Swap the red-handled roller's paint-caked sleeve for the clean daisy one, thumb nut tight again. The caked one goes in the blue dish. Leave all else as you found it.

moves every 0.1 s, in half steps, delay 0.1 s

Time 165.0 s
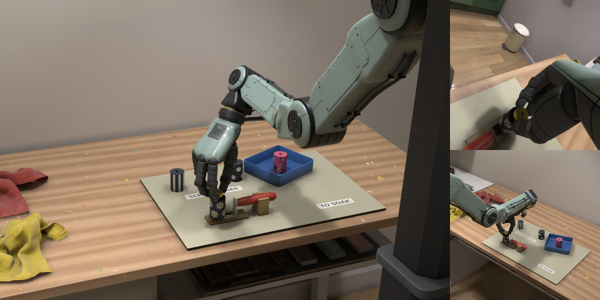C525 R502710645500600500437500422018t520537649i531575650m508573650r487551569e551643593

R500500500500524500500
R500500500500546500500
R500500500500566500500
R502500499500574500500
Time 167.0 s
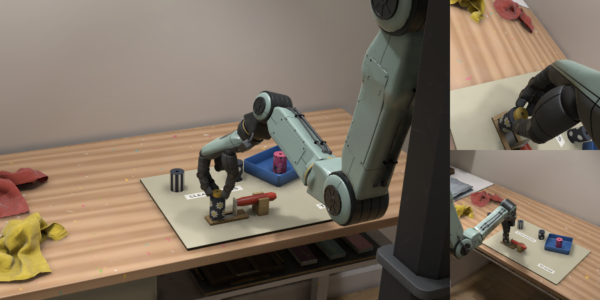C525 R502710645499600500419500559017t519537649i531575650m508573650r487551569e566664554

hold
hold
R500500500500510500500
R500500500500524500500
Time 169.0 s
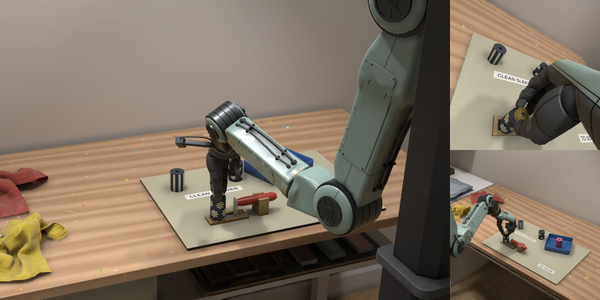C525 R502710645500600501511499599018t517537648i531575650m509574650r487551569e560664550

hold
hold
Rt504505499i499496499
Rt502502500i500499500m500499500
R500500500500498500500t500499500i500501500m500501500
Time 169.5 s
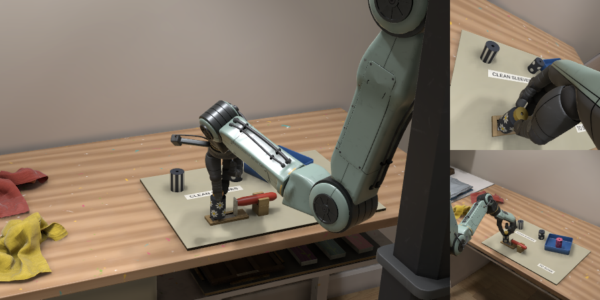C525 R502710645500600500516500599018t517537648i531575650m509573650r487551569e560664551

R500500500500492500500
R499500498500478500500t501499500i500501500m500501500
R498498501500464500500t501499500i500501500m500502500
R498500501498464501500t501497500i500503500m500504500
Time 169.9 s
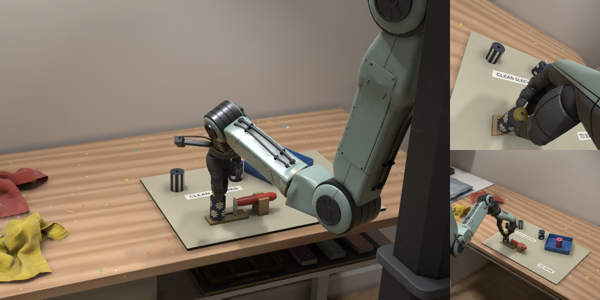C525 R502710645500600500500500600021t517535649i531577650m509575650r487551569e562664549

R500500500501472502500t500496500i500503500
R499500498501484502500t500498500
Rm500502500r500499504
Rt501500500r500499506
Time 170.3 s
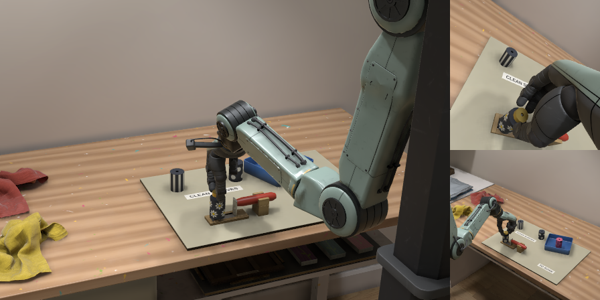C525 R502710645500600500486500599027t517532649i531580650m509578650r487551570e564665548

Rt502500500r500499507
Rt502503500i500497500m499498500r500498507
R501500502t501505500i500494500m499495500
Rt500505500i500494500
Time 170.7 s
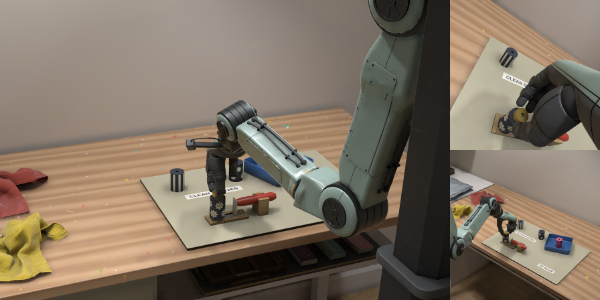C525 R502710645500600500486500599023t519535649i531577650m508577650r487548579e564665548

R501500502t500504500i500494500m500495500r500500501
Rt500499500i500499500m500495500
Rm500495500
R500500500500504500500t500503499i499497499m500500499
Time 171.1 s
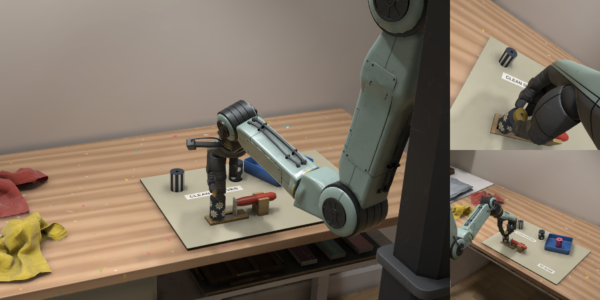C525 R502710645499600500487500599020t519534649i531574651m508571650r487548580e564665548

R500500500500514500500t501512497i499493498m500498498r500500499
R500500500500526500500t501516496i499491498m500496498r500500496
R500500500500538500500t502516496m500494498
R500500500499546498500t503516496i498490497m500493497r500500496
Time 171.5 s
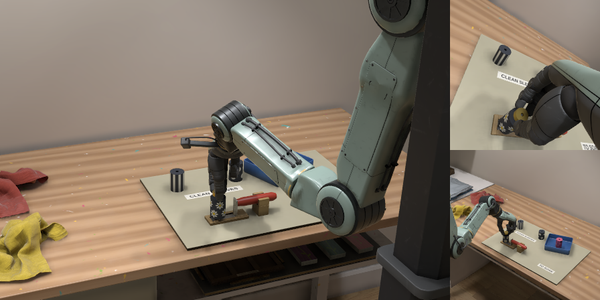C525 R502710645499600500505500600016t517537648i532573651m508572650r487548576e561664550

R500500500499538498500t505516496r500500497
R500500500500524500500t506516496m499492497r500500497
R500500500500512500500t508518495i498490496r500501497
Rt509520494i498489496m499491496r500501497
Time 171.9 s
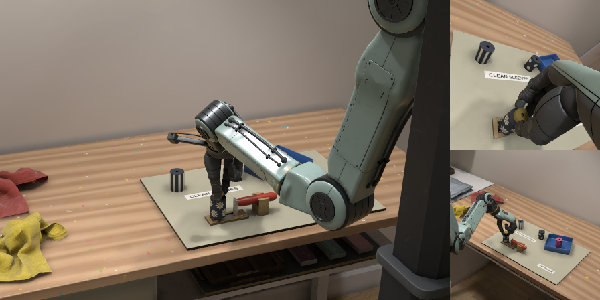C525 R502710645499600500525500597015t515537648i531572650m508572650r487549572e558663552

Rt509522493i497488496m499490496r500501497
Rt510522493r500501497
R500500500500504500500
R502500499500512500500r500501498
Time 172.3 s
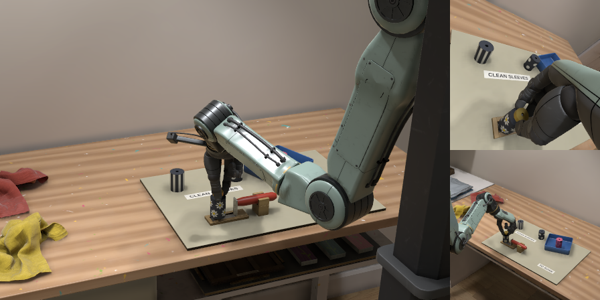C525 R502710645499600500527500596015t515538648i531572650m507571650r487550568e558663552

R502500499500518500500
R501500502499518498500
R501500502499516498500t511522493r500501500
R502500499500510500500
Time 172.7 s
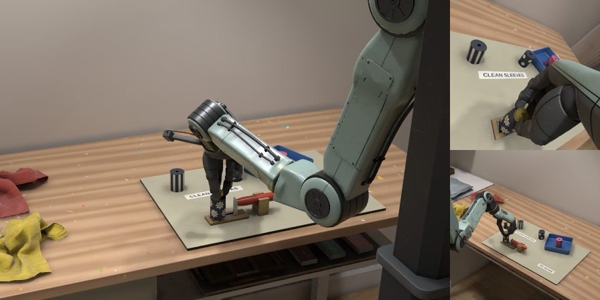C525 R502710645500600500537500593015t515538648i531572650m507571650r487551567e555662554

hold
R500500500500502500500t512521493i497487495
hold
Rt509516496i498490497m500493497
Rt503506499i499496499m500498499
Rt498500500i500501500m500501500
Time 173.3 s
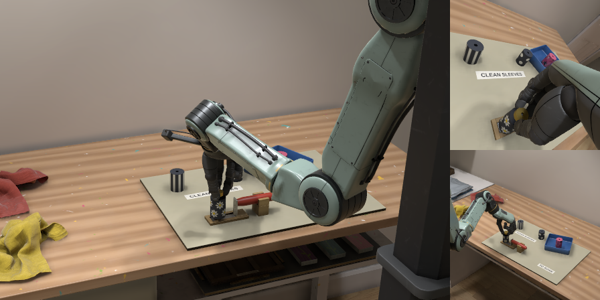C525 R502710645500600500539500592015t517537648i531573650m507571650r487552568e555662554

Rt499500500
Rt500500499i500501500
Rt500500499i500501500m500501500
Rt500498500i500503500m500503500
Rt501494500i499509500m500509500r500499503
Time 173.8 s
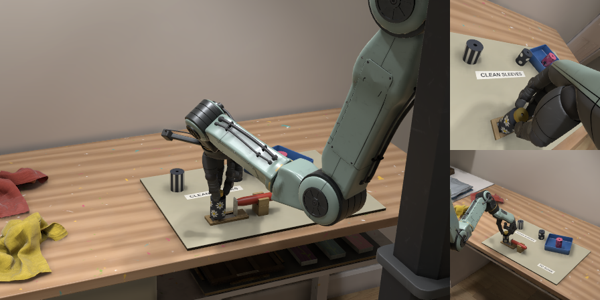C525 R502710645500600500539500592020t515535648i532575650m507574650r487552568e555662554

Rt503490501i499511500m501511500r500497507
Rt503489500i499510499m501512500r500497508
Rt502490500i500509499m501510500r500499507
Rt501495500i500505500r500500505
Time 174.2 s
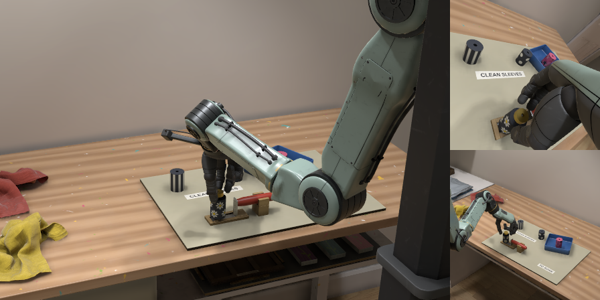C525 R502710645500600500539500592046t518523648i531588650m508588650r487548576e555662554

Rt501499500
Rr500500502
R500496500
R500486500
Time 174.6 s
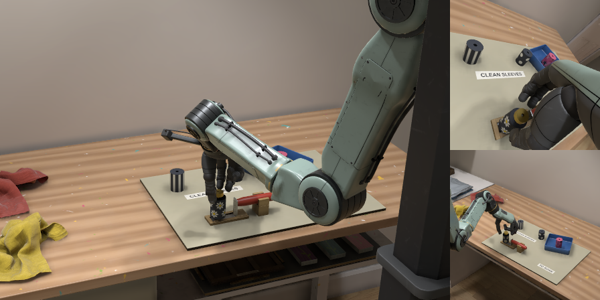C525 R502710645500600500539500592050t519522648i531591650m508591650r487549580e555662554

R500472500
R500452500
R500436500
R501430502
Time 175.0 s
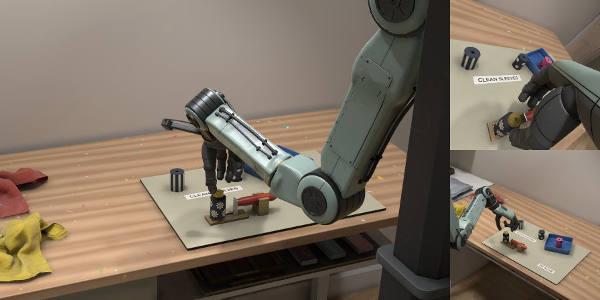C525 R502700645499600501539500592050t519522648i531590650m508591650r487549580e554662555

R501434502
R500450500
R500468500
R500482500
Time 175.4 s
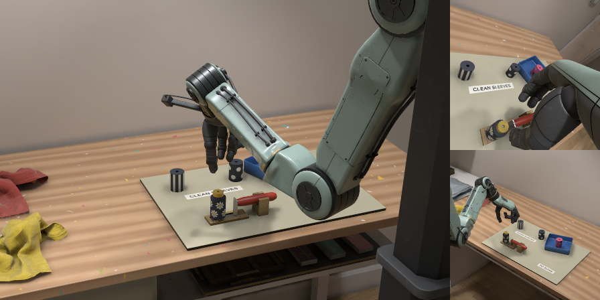C525 R502688645499600500539500592050t519522648i531590650m508591650r487549580e552661557

R500492500
hold
hold
hold
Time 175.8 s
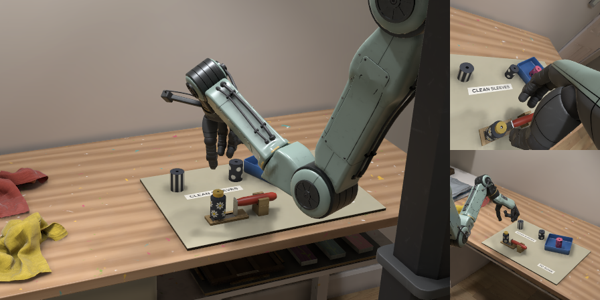C525 R502687645500600500539500592050t519522648i531590650m508591650r487549580e551660558

hold
hold
hold
hold
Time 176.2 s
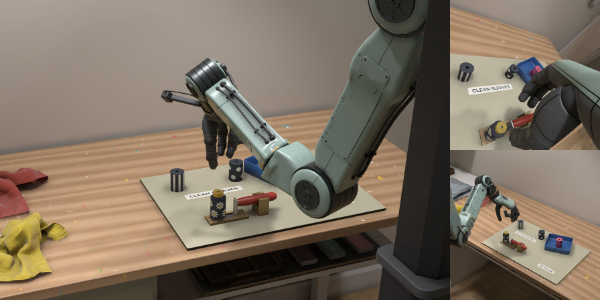C525 R502687645500600500539500592050t519522648i531590650m508591650r487549580e551660558

hold
hold
hold
hold
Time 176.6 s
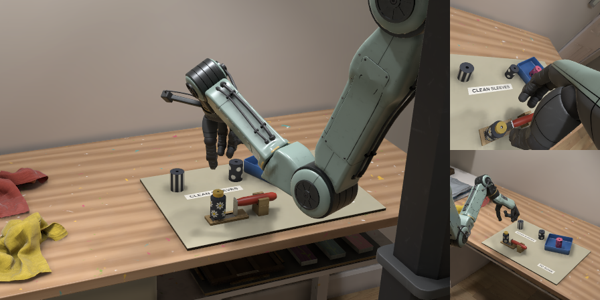C525 R502687645500600500539500592050t519522648i531590650m508591650r487549580e551660558

done
